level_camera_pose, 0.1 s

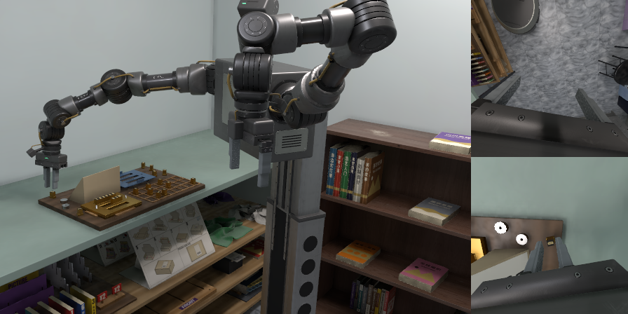R -669 689 1769, -4 99 -12, -93 1 36, 25. L 39 342 994, 0 100 0, 47 0 -88, 110. Base. Camera 762, 1 30 95, 100 -4 0
R333672692496599488407501536025 L510586498500600500547500412110 B500500500

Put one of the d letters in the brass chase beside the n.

R333672693496599489407500536025 L510585499
